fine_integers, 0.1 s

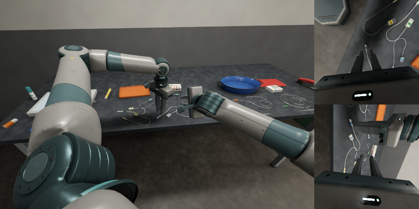R 584 408 980, 42 73 -54, 27 46 84, 24. L 506 500 896, 0 0 -100, -6 100 0, 24. Camera 112 70 1390, 52 60 -61, 76 -65 0
58396,40780,98018,6627,24679,13575,2449,50573,49966,89590,-957,31387,8,2384

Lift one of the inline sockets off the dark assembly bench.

58398,41025,97981,6627,24602,13670,2449,50558,49940,89634,-958,31387,14,2384
